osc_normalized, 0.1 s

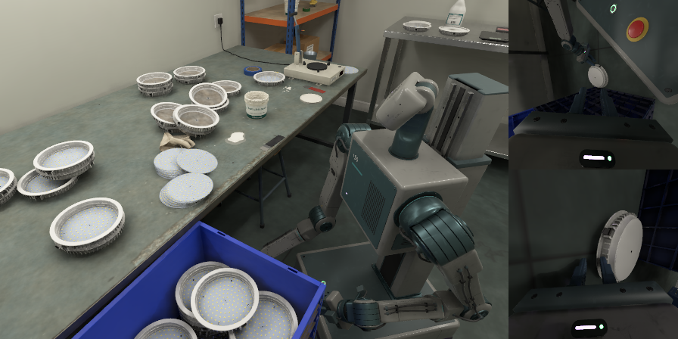R 495 -153 42, 33 48 -81, 45 67 58, 25. L 287 120 390, 41 -58 -71, -41 58 -71, 26. Camera 607 657 1412, -15 -79 -59, -98 19 -1

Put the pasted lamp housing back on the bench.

[0.006, 0.005, 0.016, 0.051, -0.034, 0.014, 0.53, 0.000, 0.000, 0.000, 0.000, 0.000, 0.000, 0.52]
